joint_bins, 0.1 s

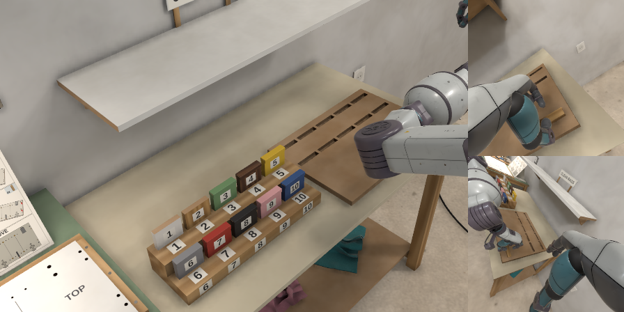R joints 11 62 39 118 88 -87 -19, 508 -531 1081, 0 0 -100, 83 55 0, 119, tips 21 -14 152, 30 130 154, 6 130 155. L joints 85 -1 -94 97 24 -91 91, 556 -309 807, 0 0 -100, -99 12 0, 16, tips 24 -33 133, 26 -83 135, 9 -55 92. Torso joints 472. Base. Camera 98 1066 1824, 53 -55 -64, -75 -66 -7

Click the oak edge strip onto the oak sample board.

128 128 128 128 128 128 128 255 128 128 128 128 128 128 128 128 128 127 128 127 127 127 129 128 35 128 128 128 128 128 128 128 128 128 128 128 128 128
